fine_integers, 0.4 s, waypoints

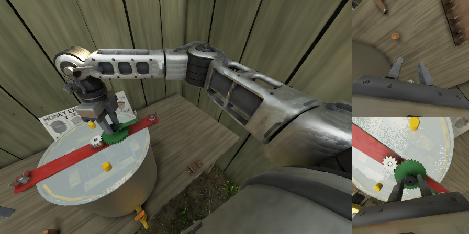R 458 29 363, 0 0 -100, 85 -53 0, 37. L 425 422 195, -1 0 -100, 59 81 0, 40. Base. Head -28 44. Camera 113 -39 669, 64 -34 -69, -47 -88 0
45798,2911,36291,-27465,-15190,-18,3720,42513,42188,19514,-9655,-29838,10,4044,0,0,0,-4896,7671

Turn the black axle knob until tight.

45803,2883,36287,-29426,-10935,-25,1720,42511,42190,19515,-9654,-29839,10,4044,-25,-1,4,-4891,7671
